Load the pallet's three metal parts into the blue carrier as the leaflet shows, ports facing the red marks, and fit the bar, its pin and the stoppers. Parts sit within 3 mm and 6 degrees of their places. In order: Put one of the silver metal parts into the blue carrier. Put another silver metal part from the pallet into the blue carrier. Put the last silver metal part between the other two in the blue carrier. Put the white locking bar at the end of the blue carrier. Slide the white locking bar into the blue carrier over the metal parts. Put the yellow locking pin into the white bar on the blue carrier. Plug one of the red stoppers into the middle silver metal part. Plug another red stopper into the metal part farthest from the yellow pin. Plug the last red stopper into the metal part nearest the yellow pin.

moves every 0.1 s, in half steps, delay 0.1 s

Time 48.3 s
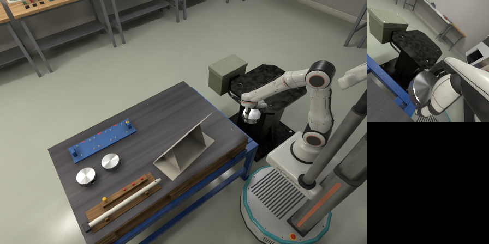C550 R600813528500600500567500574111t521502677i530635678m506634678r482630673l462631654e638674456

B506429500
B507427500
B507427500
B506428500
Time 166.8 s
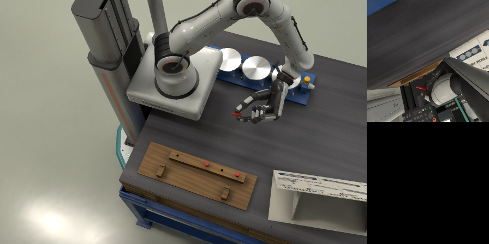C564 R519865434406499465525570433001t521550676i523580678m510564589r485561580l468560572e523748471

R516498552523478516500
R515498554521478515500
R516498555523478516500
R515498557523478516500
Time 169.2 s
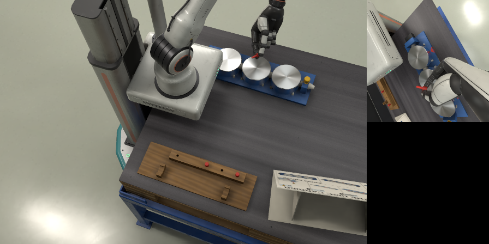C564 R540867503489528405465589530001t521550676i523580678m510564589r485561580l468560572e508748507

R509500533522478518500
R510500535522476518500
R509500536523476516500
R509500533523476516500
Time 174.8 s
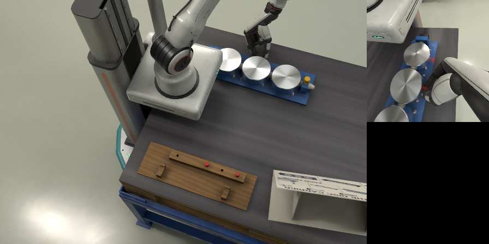C564 R544889513517572433420550533002t521549676i523581678m510564590r486560581l469559573e511750507

Rt500498500i500502500
Rt500498500i500502500
Rt501497500i500503500
Rt500495500i499508500m500499502r500499502l501499501
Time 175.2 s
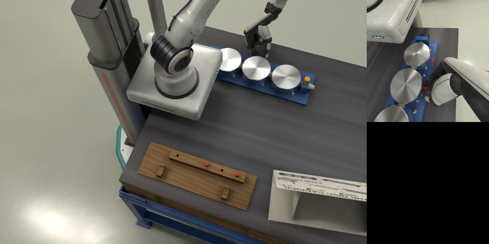C564 R544889513517572433420550533005t521547676i523582678m510564591r486560582l468559574e511750507

Ri498510500m500497505r500500504l501498505
Ri498511500m499499505r500497508l500500505
Ri498510500r500498507l500500505
Ri498510501m499500503r500497505
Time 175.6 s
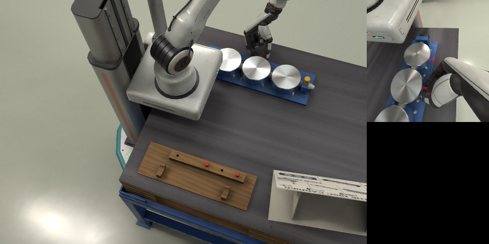C564 R544889513517572432420550533010t521542676i522587677m510561596r486559587l469557578e511750507

Rm500500503r500500503l500500502
Ri498509502m500500503r500500503l501500502
Rm500500503
Ri498510503m500500503l501499501
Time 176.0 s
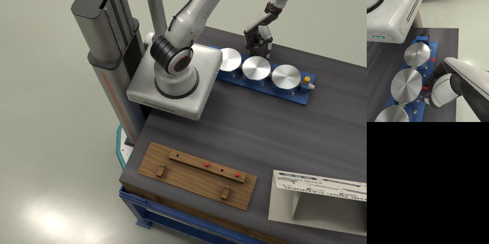C564 R544889513517572432420550533012t521542676i522589676m509562600r486557593l469558582e511750507

R498498499m500500503l500499501
Rm500500503l500499501
R498502499i498510502m500500503
Ri498509502l501499501
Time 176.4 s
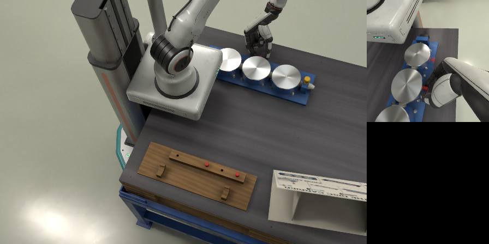C564 R544888513517572432420550533012t521542676i522590677m509561603r486557594l469556583e510750507

Rt500497500i498513502m499501502
Rt500496500i498515502
Ri498516502
Ri497517502
Ri497517502
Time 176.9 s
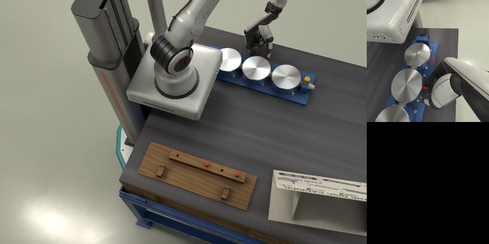C564 R544888513517572432420550533017t521538676i522592677m509562606r486557594l470556584e510750507

Ri497518502
Ri497518502
Ri497519502
Ri497519502
Rt500501500i497512502
R498504506t500502500i499502501m500499499
R501504514501500498500t501507499i500496499m500499496r500500497l500500498
R505492519t501511498i501491498m500499495r500500496l501500496
R507476519t500499501i499503501m500500501r500500501l500500501
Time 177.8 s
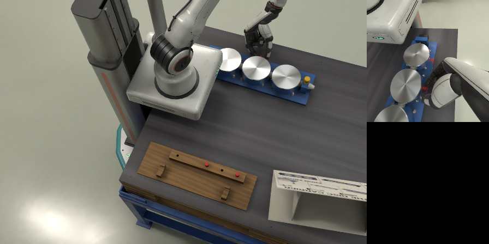C564 R544888515517572432420550533014t521541676i522590677m509562604r486557593l470556584e510750508

R506456515501502498500
R502442507498504499500
R496434492493508499500
R491436477487512500500t500499500
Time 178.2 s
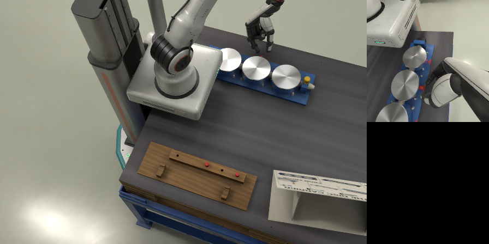C564 R546880518517572432421551534015t521541677i522593678m509562605r486557594l470556584e508747506

R486446460482516500500
R484456450479520501500
R481464445474524500500
R479470441472526500500
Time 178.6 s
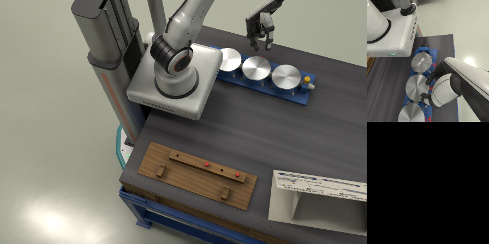C564 R543868510509564424425555537016t521540677i522593678m509562605r486557594l470556585e505742502

R477472440470526498500
R476472441470526498500
R476472444470526498500
R475470443469526497500
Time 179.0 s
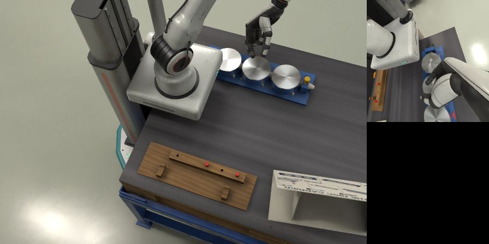C564 R538860497493548412433563539016t521540677i522593678m509562605r486557594l470556585e506741498

R475470443469524497500
R473470441469524497500
R472470443469524497500
R472472443467522499500
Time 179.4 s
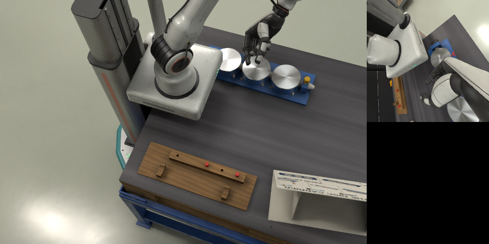C564 R532853484477528407442573536016t521540677i522593678m509562605r486557594l470556585e507740495

R472474443469522500500
R472474443470524498500
R471476444470524498500
R472478446469524500500
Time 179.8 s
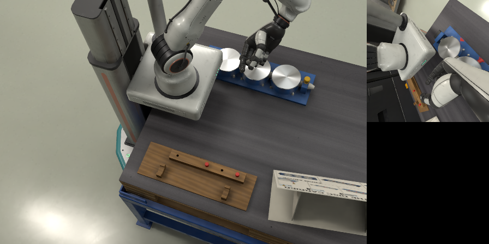C564 R524845470459506409450582528016t521540677i522593678m509562605r486557594l470556585e509740488

R471482447469524500500
R474484450470524498500
R474488453472524500500
R476492457472524500500
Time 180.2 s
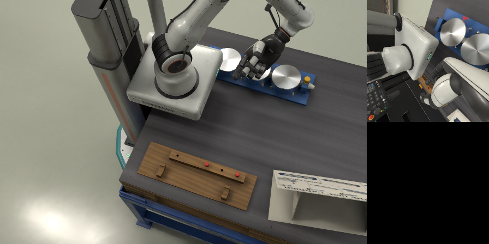C564 R519841461444489418455587519016t521540677i522593678m509562605r486557594l470556585e512740484

R477494462472524500500
R481494466473524498500
R483496470473524498500
R485496472473524498500
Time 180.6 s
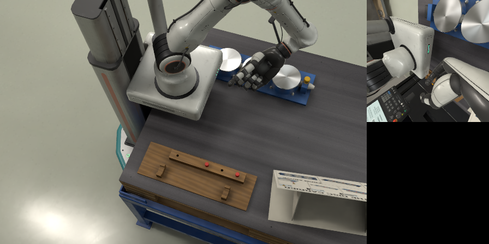C564 R513838453429474434458590509016t521540677i522593678m509562605r486557594l470556585e516743477

R485498474473524498500
R488498477474522497500
R488500480473522498500
R488500480473522498500
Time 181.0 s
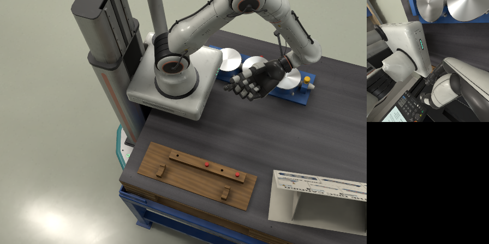C564 R510837449418464455461592498016t521540677i522593678m509562605r486557594l470556585e520745470

R490500481473522498500
R491500482473522498500
R491502482472522500500
R491500482472524500500
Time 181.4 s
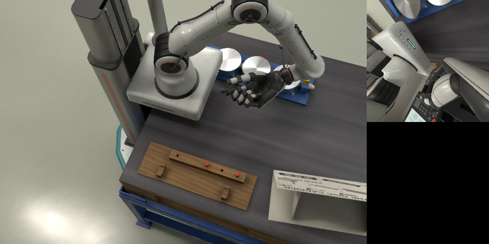C564 R508837446412458479461591485016t521540677i522593678m509562605r486557594l470556585e522747463

R493500484473522498500
R493500484472522500500
R493500484473522501500
R493500484473522501500
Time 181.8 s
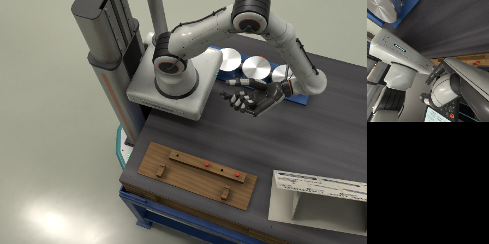C564 R506837444410457505457586473016t521540677i522593678m509562605r486557594l470556585e522748455

R493500484472522503500
R493500481472520503500
R491500480473520504500
R491498480473522504500
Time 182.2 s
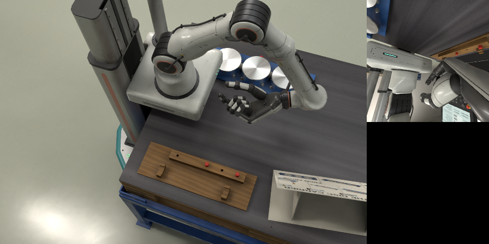C564 R505838441414461533450578462016t521540677i522593678m509562605r486557594l470556585e520749445

R490498481472522503500
R489498478472522503500
R489498478472522505500
R488496477474522507500
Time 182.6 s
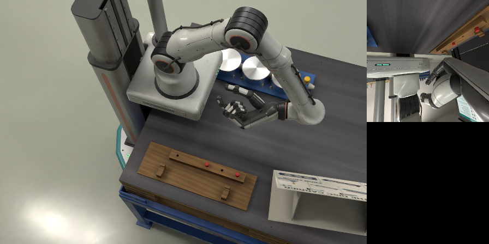C564 R504838438422467553442569456016t521540677i522593678m509562605r486557594l470556585e518748440

R487496478474522507500
R485496477474522507500
R483494473474522507500
R481494473475522505500
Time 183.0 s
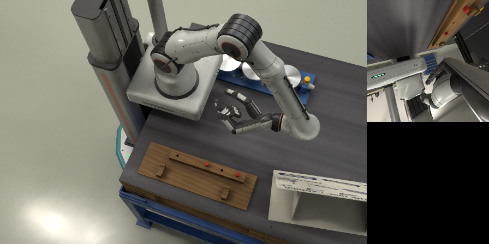C564 R502838434434478572431556455016t521540677i522593678m509562605r486557594l470556585e512747433

R479494472475522505500
R477494471474522507500
R476494470474524507500
R473494470475522508500
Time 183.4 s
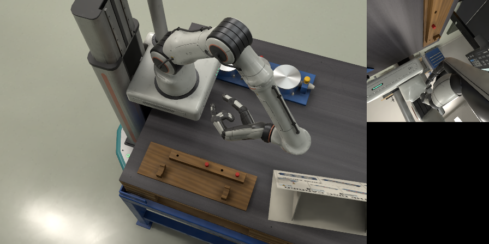C564 R499837429450492586421544458016t521540677i522593678m509562605r486557594l470556585e505743428

R483498480485514506500
R492500494
hold
R499498502500498500500
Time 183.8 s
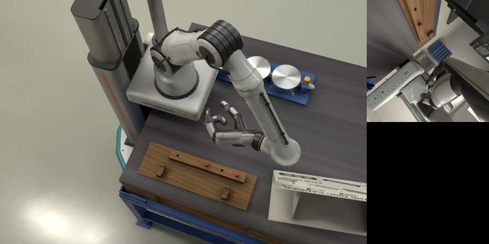C564 R496837424461501592414536463016t521540677i522593678m509562605r486557594l470556585e500742425

hold
R489500488490508502500
R478500474479518506500
R468504463474524507500
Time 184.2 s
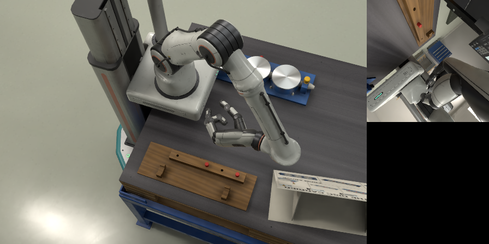C564 R495837423462503593413534463016t521540677i522593678m509562605r486557594l470556585e499741425

R468510460474524507500
R471516460475524508500
R473524457474524509500
R473534454473524511500
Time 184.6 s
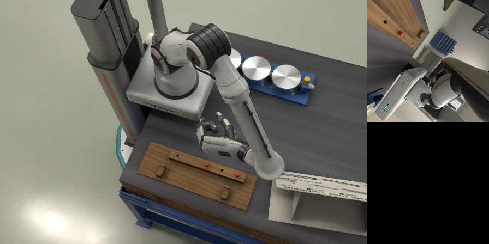C564 R490840415480520596406524475016t521540677i522593678m509562605r486557594l470556585e491740421

R477544452474522512500
R480554452474522512500
R485562449474522512500
R488568451474522512500
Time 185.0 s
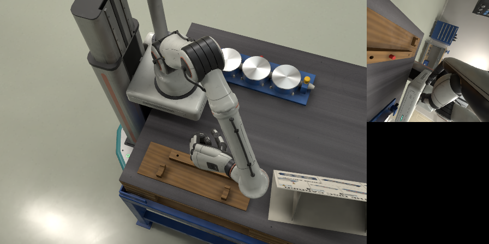C564 R486851404495538593401511490016t521540677i522593678m509562605r486557594l470556585e487744413

R492572454476520514500
R494570461480518512500
R497566469484514507500
R498558480486510504500
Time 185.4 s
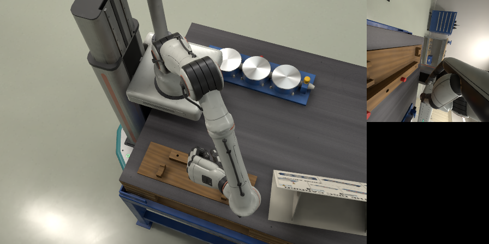C564 R484867393504551586400501504016t521540677i522593678m509562605r486557594l470556585e487753403

R499546489
R498534496494502501500
R498526499
R499514502
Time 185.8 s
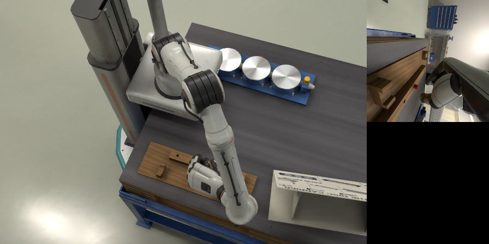C564 R484879390507556582400499509016t521540677i522593678m509562605r486557594l470556585e488759398

hold
hold
hold
hold
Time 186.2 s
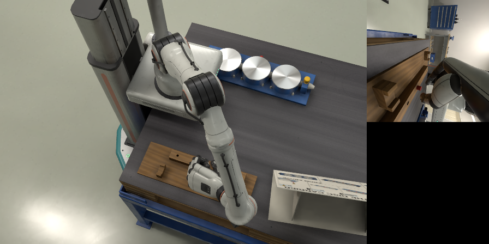C564 R484881390507557582400499509016t521540677i522593678m509562605r486557594l470556585e488760398

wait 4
R500500503
R502500504
hold
hold
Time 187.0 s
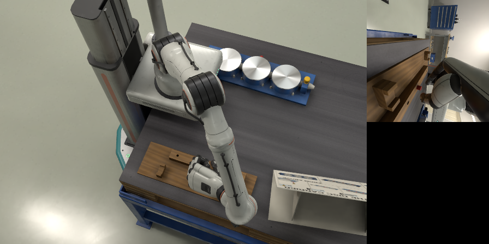C564 R484881390507557582400499509016t521540677i522593678m509562605r486557594l470556585e488760398

hold
R500504503
R502512504
R505518504
R503520503
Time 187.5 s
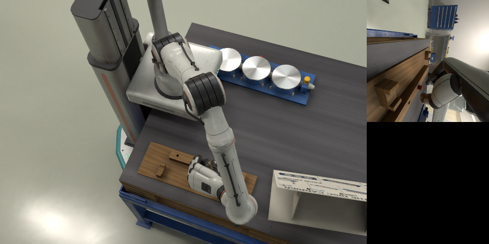C564 R485882390507557582400499509016t521540677i522593678m509562605r486557594l470556585e488761397

R500518503498500499500
R500512503
R499504502
hold
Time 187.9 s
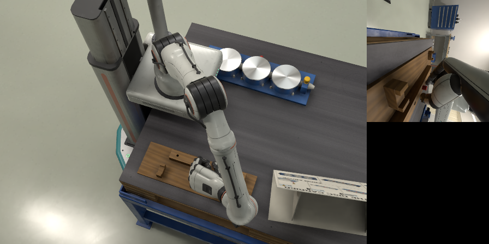C564 R485886391507557582400500509016t521540677i522593678m509562605r486557594l470556585e489763396

R499500502
hold
Rt501504500i500496500
Rt501507500i501494500
Ri501493500
Rt501506499i501493499
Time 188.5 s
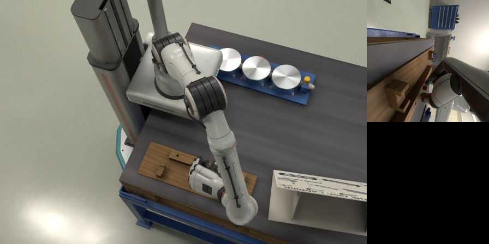C564 R485886391507557582400500509013t521542677i522591679m509562605r486557594l470556585e489763396

Rt501506499i501492499
Rt500505500i500493500
Ri500494500
Rt500503500i501493499
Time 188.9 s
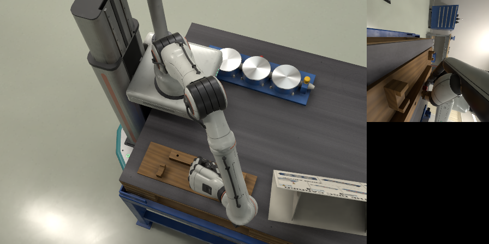C564 R485886391507557582400500509002t521549676i522584679m509562605r486557594l470556585e489763396

Rt501504499i501493498m500500499r500500499l500500499
Rt501509497i502489496m500500496r500500496l501500496
Rt502513495i503485494m500500495
Rm500500495r500500496l501501496
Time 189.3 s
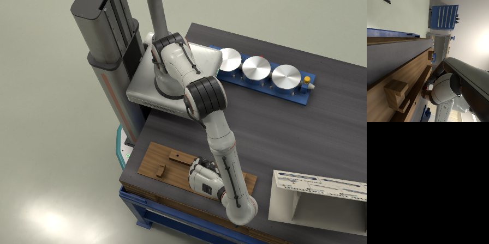C564 R485886391507557582400500509000t521550677i522582679m509562604r486557593l470556583e489763396

Rt501514496i502485495m500500495r500500496l501501496
Rm500500496r500500496
R502498501m500500496r499501496l500501497
R500492503m500500496r499501496l500501497
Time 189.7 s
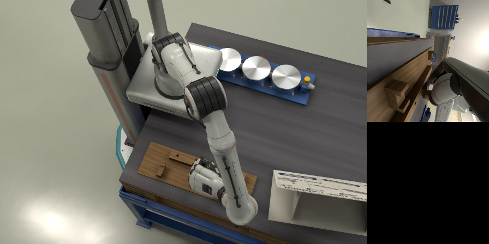C564 R485886391507557582400500509000t521551676i522582678m509562598r486557587l470557578e489763396

R499484502t501511497i502487496m500500496r500501496l500501497
R500476500t501507498i502491498m500500496r500501496l500501497
R500468500t501506498i501492498m500500496
R500456503m500501497r499502498
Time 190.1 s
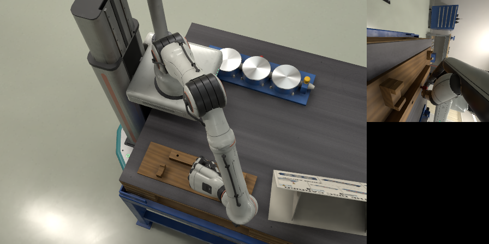C564 R485883390507558581400500509000t521551676i523582679m509563593r486558582l470558574e489761397

R501446506503498500500m500501499r499502499
R503436515507494498500t500508498i501491497
R505430525511492493500t501510498i502490497m500500499
R509426536515488492500t501511497i502489496r500501499
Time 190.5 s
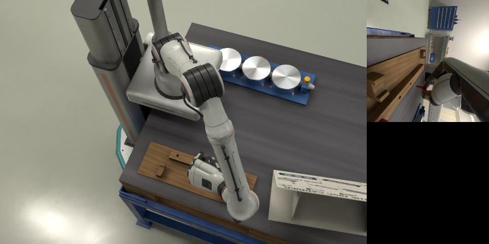C564 R486870392506556583400501507001t521550676i523581679m509564591r485560581l469559573e487751404

R511426546522484489500t501513496i502488496l500501499
R515430557526480488500t501514495i502486495
R518438562527480486500t501514495r500501499
R523444563528478485500t502514496
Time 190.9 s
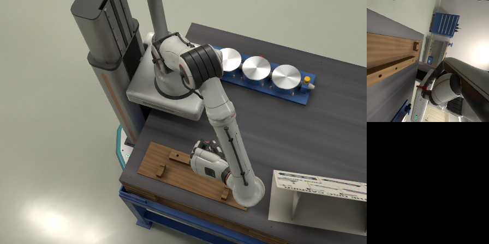C564 R488856401501545589400509497000t521551676i523581678m509564590r486561580l469560573e487745411

R523452560531478484500
R524458559531478484500
R524464559528478485500
R527470559528478485500
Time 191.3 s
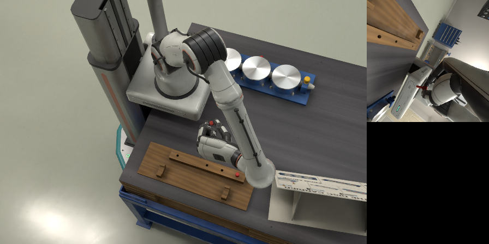C564 R492843416488524596405524482000t521551676i523581678m509564590r486561580l469560572e491739421

R526476556530480486500
R526482553530480486500
R526484553530480486500
R525488552529480487500t501510497i501490497m500501499
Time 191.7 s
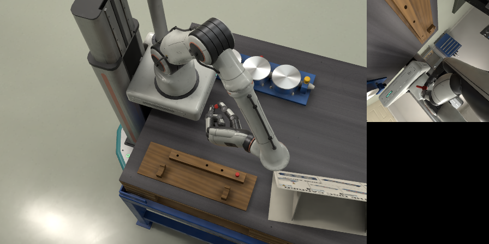C564 R497837427475507597411537474000t521551676i523581678m509564590r486561580l469560572e495739425

R523492550527480489500t502511497i502489497
R522494549527480489500t502510497i502490497
R522494549529480487500t501509498i501491497
R520496548529480487500t501510497i501489496
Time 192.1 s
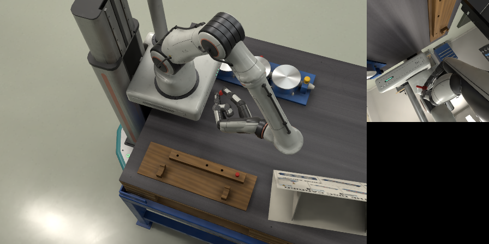C564 R501834438459490591419550469001t522551676i523581679m509565589r486561580l469560572e502740430

R520498548527480489500t501509497i501491497
R518500547528480492500t501511497i501490497
R517500545528480492500t501512497i502489497
R517500542526482491500t501510497i502490497
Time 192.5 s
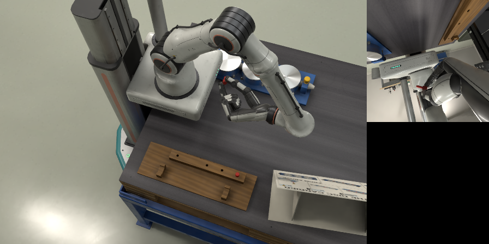C564 R505833448443474578429563469001t522550676i522581678m509565589r486561580l469560572e509742437

R515500544528482492500t501511497i502488496
R514502543528480492500t502512496i502486495
R512502541528480492500t502514496i502485495
R511502540528480492500
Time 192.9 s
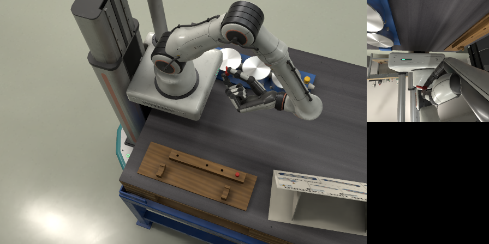C564 R508833457430463560438573473001t522551676i523581679m509565589r486561580l469560572e516745444

R511502540528480492500
R509500539528480492500t502513496i502487496
R506500536528480495500t501514495i502486495
R507500535528480495500
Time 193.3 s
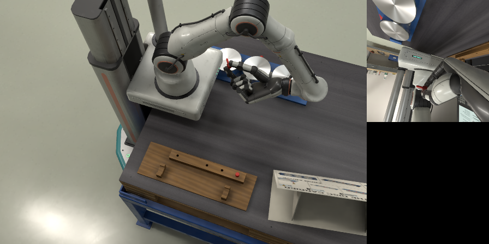C564 R510833464419456538446582480001t522551676i523581679m509565589r486561580l469560572e521747453

R506500534528480492500t502514496
R506500534528478492500
R506498531528480495500t502512497i502487496
R504498529528480495500t502511497i502489497
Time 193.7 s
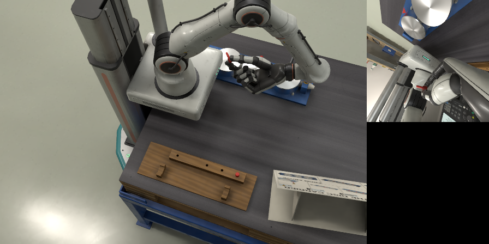C564 R512833471412454513452587490001t522551676i523581678m509565589r486561580l469560572e524749463

R503498528528480495500t501510497i501490497
R504496529528478495500t501511496i502488496
R504496527528478495500t501513496i502487495
R504496524528478495500t501509498i501491497
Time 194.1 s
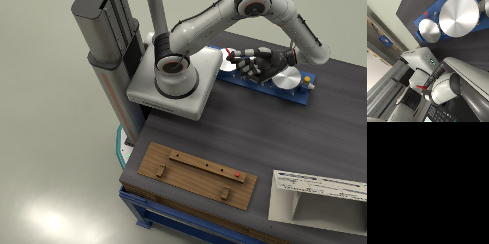C564 R513833476411456488456590502001t522551676i522581679m509565589r486561580l469560572e524749472

R504496524527480496500t501507498i501494498
R505498525527480496500m500499501r500500501l501499501
R505498525528478495500t501507498m500499502
R504498524529478496500i501492498
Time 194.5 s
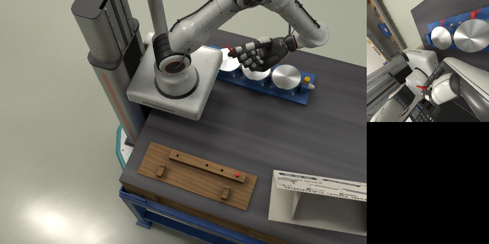C564 R515834480414464464457589514001t522551676i523582679m509564589r486561580l469560572e522748480

R504498524528478497500t501509498i501490497
R505500525528478497500t501507498i501492498
R504500527528478497500t501509498i501491497m500500499r499500499
R504502527528476497500t501507498i501492498
